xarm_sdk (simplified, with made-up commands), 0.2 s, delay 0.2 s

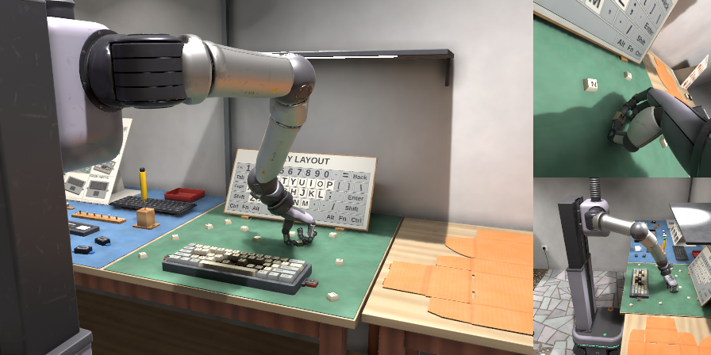R 531 -226 -2, 0 0 -100, 62 -78 0, 6, tips 15 25 90, 15 51 92, 5 37 56, -8 34 51. Base. Camera -497 -587 421, 89 39 -22, 40 -92 -1
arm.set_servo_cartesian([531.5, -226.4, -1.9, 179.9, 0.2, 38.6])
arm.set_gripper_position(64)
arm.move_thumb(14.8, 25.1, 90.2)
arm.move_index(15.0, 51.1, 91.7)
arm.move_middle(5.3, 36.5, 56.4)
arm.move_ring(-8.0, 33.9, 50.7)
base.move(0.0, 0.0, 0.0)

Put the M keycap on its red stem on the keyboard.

arm.set_servo_cartesian([521.2, -224.7, 16.3, 179.9, 0.2, 41.0])
arm.set_gripper_position(0)
arm.move_thumb(15.3, 28.1, 88.6)
arm.move_index(16.0, 47.5, 89.9)
arm.move_middle(5.3, 37.3, 55.8)
arm.move_ring(-8.0, 34.7, 50.0)
base.move(0.0, 0.2, 0.0)
